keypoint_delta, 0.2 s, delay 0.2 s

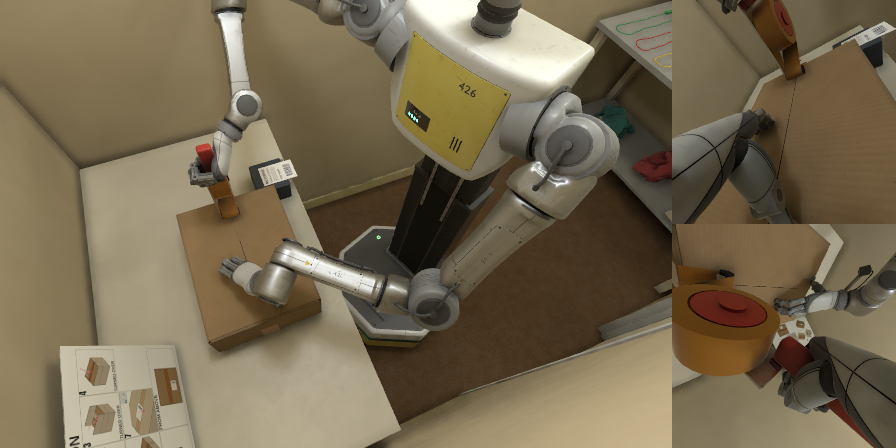R -358 780 569, -94 21 -28, 35 44 -83, 0, tips 23 67 113, 22 44 80, 6 38 77, -10 33 73. L -195 1000 368, 0 100 -1, 82 0 -58, 104, tips 6 40 114, 25 -142 112, 6 -143 112, -12 -143 108. Base. Camera 1886, 2 87 49, 100 -2 0

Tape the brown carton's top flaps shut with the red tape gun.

R519505456498494501497496502t505521481i500502479m499508478r498512478 L500509498498500505506500501t500496504i500500500m501508505r500500501 B500500500
